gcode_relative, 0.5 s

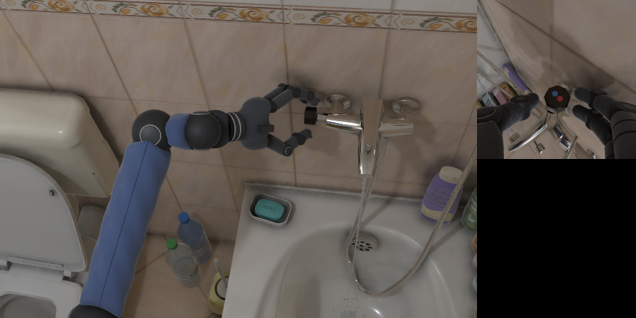R 939 -544 976, 51 -70 -50, 69 -1 72, 53, tips 0 -39 177, 15 37 178, -15 37 178. Camera 198 -655 2115, 47 18 -86, 17 -98 -12

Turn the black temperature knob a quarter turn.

G91 G1 X2.9 Y-4.5 Z-2.9 A0.0 B0.0 C0.0 S53.0
